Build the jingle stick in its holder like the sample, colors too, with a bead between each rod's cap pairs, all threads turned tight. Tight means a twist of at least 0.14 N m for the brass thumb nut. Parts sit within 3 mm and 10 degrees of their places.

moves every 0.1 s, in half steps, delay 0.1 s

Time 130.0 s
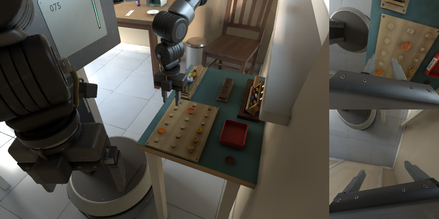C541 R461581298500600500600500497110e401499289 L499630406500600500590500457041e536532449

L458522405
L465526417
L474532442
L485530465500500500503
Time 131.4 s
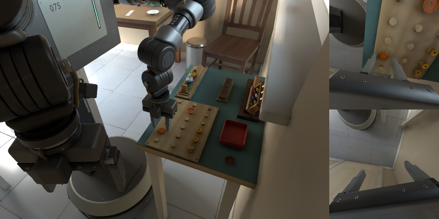C541 R461581298500600500600500497110e401499289 L489640386500600500590500457044e524543427

L500520500
L500508500
hold
L500500500499498498460
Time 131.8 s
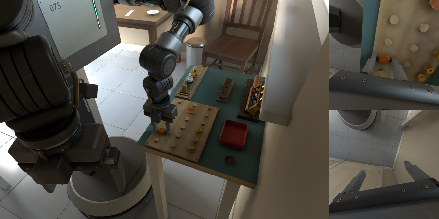C541 R461581298500600500600500497110e401499289 L490645386500600500590500457044e523545427

L500500500499498498460
L500500500500500500460
hold
L501500502500500500490
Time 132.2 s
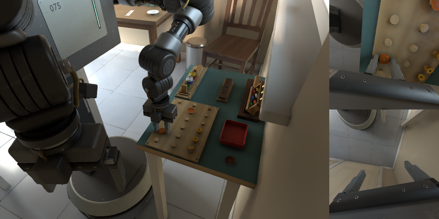C541 R461581298500600500600500497110e401499289 L490645386500600500591500458032e523546427

L501500502500500500490
L501500502500500500490
L500500500
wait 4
L501484502
L502468506
L511450524
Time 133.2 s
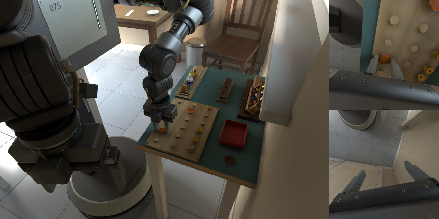C541 R461581298500600500600500497110e401499289 L490643386500600500591500458031e524544427

L519442546
L529446570
L538460588e545460579
L542474600e547466591
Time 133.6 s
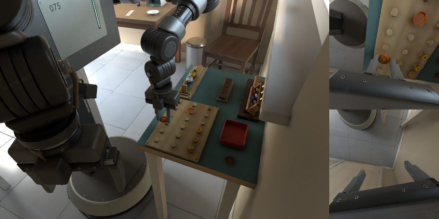C541 R461581297500600500600500497110e401499289 L493634393500600500591500458031e529537434

L545482603
L545486603
L545488603
L543486603
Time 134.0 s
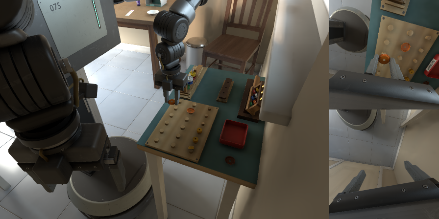C541 R461581298500600500600500497110e401499289 L501630413500600500591500458031e537532453

L543486603
L545486603e517484624
L544488601e508486623
L542494595e500492620
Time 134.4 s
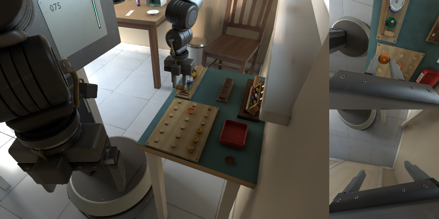C541 R461581298500600500600500497110e401499289 L511627435500600500591500458031e543529482

L538502588e495502611
L527510565
L517516540
L508514516
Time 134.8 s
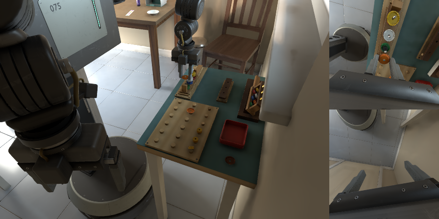C541 R461581298500600500600500497110e401499289 L518627450500600500591500458031e542531499

L504508505
hold
hold
hold
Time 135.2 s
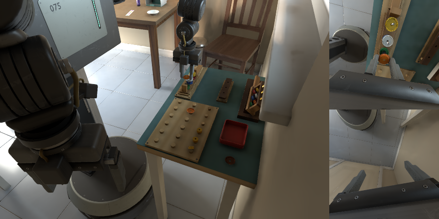C541 R461581298500600500600500497110e401499289 L519629451500600500591500458031e542532500

hold
hold
L497504499500502500500
L498508501
L500512500
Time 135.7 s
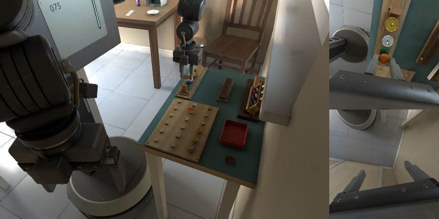C541 R461581298500600500600500497110e401499289 L518629451500600500590500457031e542532500

L502512499
L500512500
L500512500
L498512501
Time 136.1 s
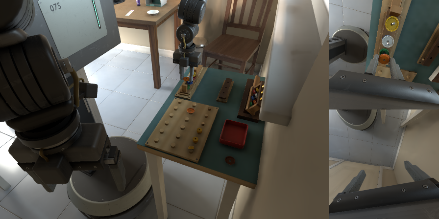C541 R461581298500600500600500497110e401499289 L519632451500600500590500457031e542534499

L500512500
L500512500
L500512500
L500512500
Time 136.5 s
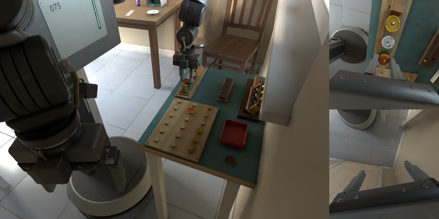C541 R461581298500600500600500497110e401499289 L519634451500600500590500457031e542536499

L500512500
L500512500
L500510500
L500510500
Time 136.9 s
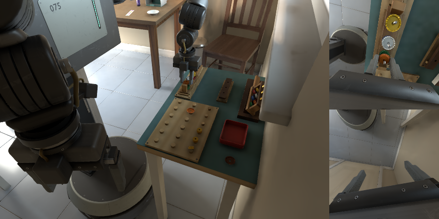C541 R461581298500600500600500497110e401499289 L519636451500600500590500457031e542538499

L500512500
L498510501500500500512
hold
hold
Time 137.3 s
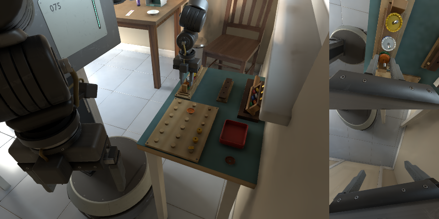C541 R461581298500600500600500497110e401499289 L519639451500600500590500457031e542540499

L500500500
hold
hold
hold
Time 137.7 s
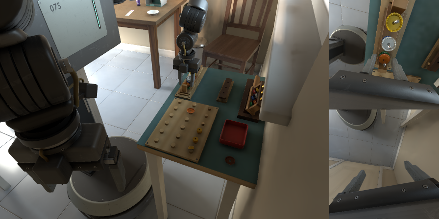C541 R461581298500600500600500497110e401499289 L519639451500600500590500457043e542540499

hold
L500482500
L500464496
L501444474
L499440447e502446448
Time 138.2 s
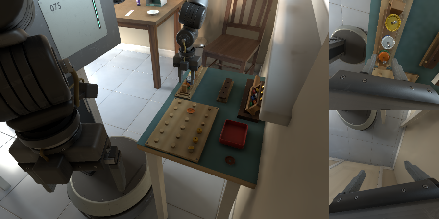C541 R461581298500600500600500497110e401499289 L519633450500600500590500457043e542535498

L502456414e502458416
L503482390e502480392
L504508379500498500500e499504383
L502518380e492514383
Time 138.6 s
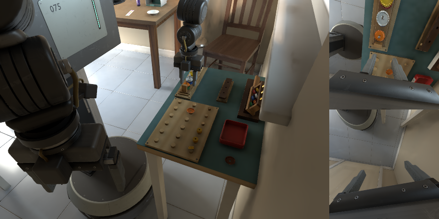C541 R461581297500600500600500497110e401499289 L519628431500600500590500457043e542530479

L502532392e488526395
L502538408
L502542437
L500540466
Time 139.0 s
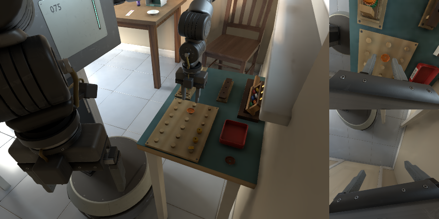C541 R461581297500600500600500497110e401499289 L519635413500600500591500458043e540536461

L501526487
L501512497
hold
hold
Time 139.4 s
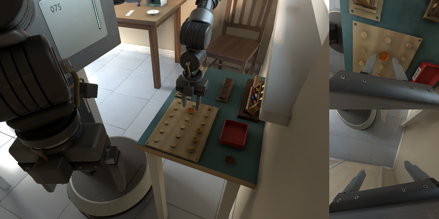C541 R461581298500600500600500497110e401499289 L519638411500600500591500458043e540539460

hold
L498510501
L498520501
L498526501
L500524500
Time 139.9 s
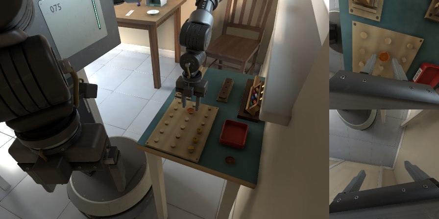C541 R461581298500600500600500497110e401499289 L519640411500600500591500458043e540541459

L500516500
hold
hold
L501500502500500500460
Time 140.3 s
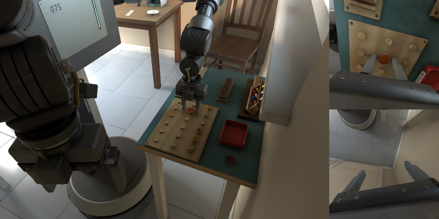C541 R461581298500600500600500497110e401499289 L519643411500600500591500458043e540543459

L501500502500500500460
L500500500500500500460
hold
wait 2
L500500500500500500468
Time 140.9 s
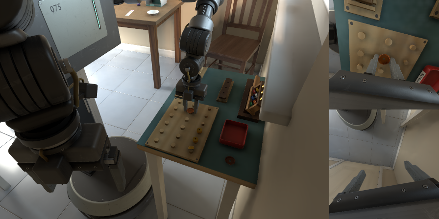C541 R461581298500600500600500497110e401499289 L519643411500600500591500458032e540543459

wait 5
L501484502
L500466504
L499440520
L498428541e509440546
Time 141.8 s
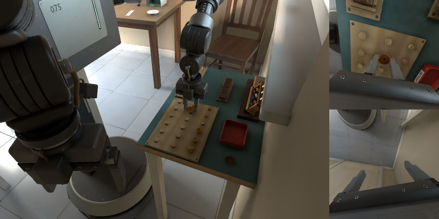C541 R461581298500600500600500497110e401499289 L519641411500600500591500458031e540541460

L500434573e509442569
L499452599
L496470615
L497480617
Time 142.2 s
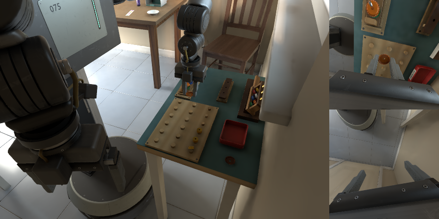C541 R461581298500600500600500497110e401500289 L519628426501600499591499458031e542530478

L498490614
L499498605
L497510578e495506577
L499518548500502500500
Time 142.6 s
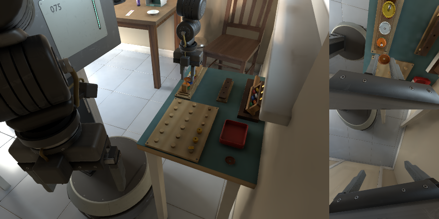C541 R461581298500600500600500497110e401499289 L519626447500600499591500458031e542530498

L500516522
hold
hold
hold
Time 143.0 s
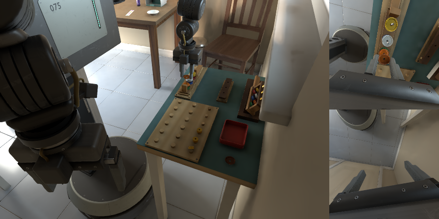C541 R461581298500600500600500497110e401499289 L519628451500600499590500457031e542531501

hold
hold
L499502498
L499506498
L500508500
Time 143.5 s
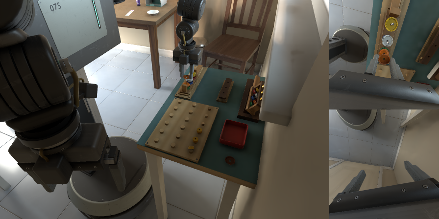C541 R461581298500600500600500497110e401499289 L519629451500600499590500457031e542532500

L500510500
L500510500
L500512500
L500512500
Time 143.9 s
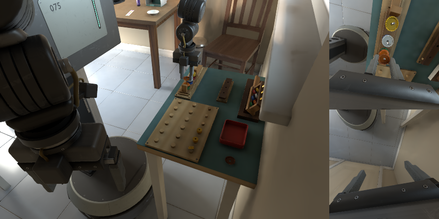C541 R461581298500600500600500497110e401499289 L519631451500600499590500457031e542533500

L500512500
L500512500
L500510500
L500510500
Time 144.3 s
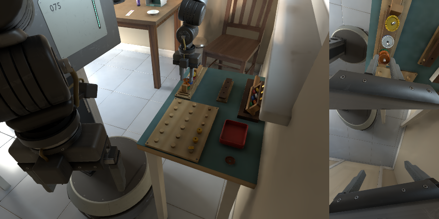C541 R461581298500600500600500497110e401499289 L519633451500600499590500457031e542535500

L498512501
L498512501
L500512500
L500510500
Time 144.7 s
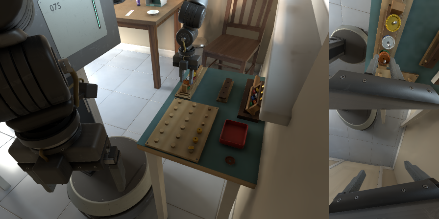C541 R461581298500600500600500497110e401499289 L519636451500600499590500457031e542537499

L500508500500500500512
hold
L500502500
hold
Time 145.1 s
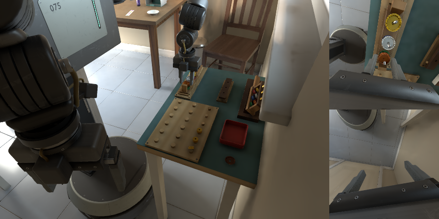C541 R461581298500600500600500497110e401499289 L519637451500600499590500457043e542538499

hold
hold
L500484500
L503468501
L519450499
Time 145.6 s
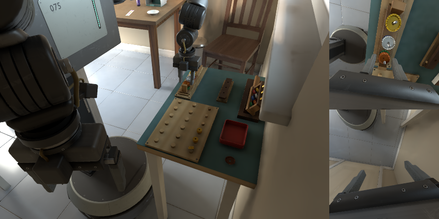C541 R461581298500600500600500497110e401499289 L519634451500600499590500457043e542536500

L540444498
L573458494e491460522
L595482492
L612502492
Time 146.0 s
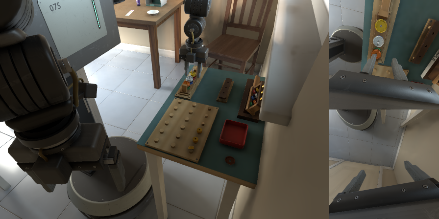C541 R461581298500600500600500497110e401499289 L528626451500600499590500457043e541530503

L614508491502498499500
L612514492
L608518491
L595528492500500500500e507512467
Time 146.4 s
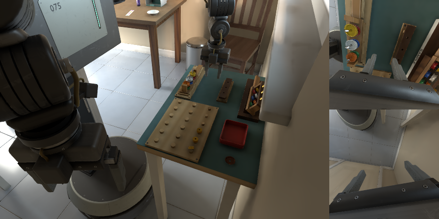C541 R461581298500600500600500497110e401499289 L550628449500600500591500458043e541531503

L579538494
L552542496
L527536498
L508524499
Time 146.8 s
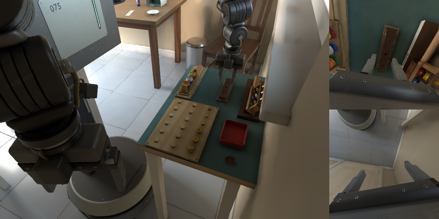C541 R461581298500600500600500497110e401499289 L564636448499600500591501458043e543535496

hold
hold
hold
L500514500
